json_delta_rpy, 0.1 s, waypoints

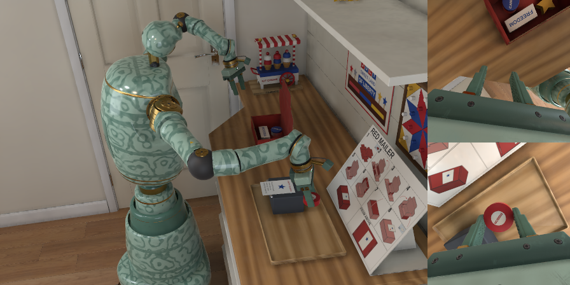R 483 -579 130, 23 -10 -97, -47 -88 -2, 52. L 471 181 181, 20 -13 -97, -81 -59 -9, 45. Base. Camera -30 -1618 1072, 17 83 -53, 97 -24 -8

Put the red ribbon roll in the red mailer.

{"right": {"position": {"x": -1.5, "y": 2.8, "z": 2.0}, "rotation": {"roll": -0.7, "pitch": -0.2, "yaw": -0.1}, "grip": 0.38}, "left": {"position": {"x": -1.0, "y": 3.6, "z": -0.4}, "rotation": {"roll": -0.5, "pitch": 0.0, "yaw": 0.0}}, "base": {"forward": -6.1, "left": 77.7, "turn_left": -8.0}}
